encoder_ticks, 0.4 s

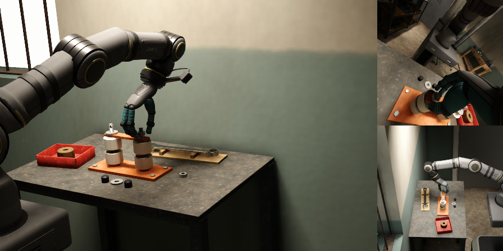R joints 19 61 29 44 -10 114 -154, 503 -44 906, 0 0 -100, -92 40 0, 26, tips 13 20 104, 20 59 105, 5 59 105. Torso joints 493. Base. Camera -609 -860 1319, 82 50 -28, 51 -86 -6
2265,2737,2374,2543,1940,3343,296,26,13,20,104,20,59,105,5,59,105,493,0,0,2048

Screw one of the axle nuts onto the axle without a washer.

2265,2736,2374,2544,1940,3342,297,18,13,24,104,20,54,105,5,54,105,493,0,0,2048
